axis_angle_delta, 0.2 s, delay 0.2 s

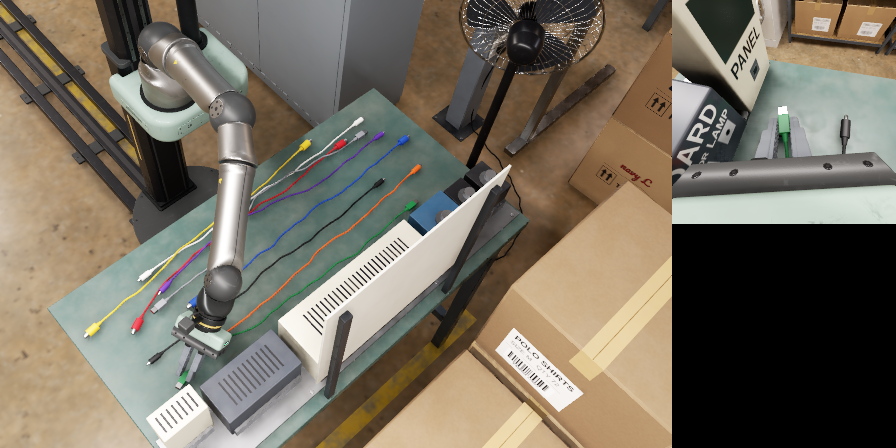R 707 -441 938, 23 -68 -70, -95 -31 0, 14. Camera 1180 -584 2336, -33 39 -86, 68 73 7

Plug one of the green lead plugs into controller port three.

position: -0.6 2.6 0.3; rotation: 0.00 0.00 1.00 25.0; gripper: 0.0
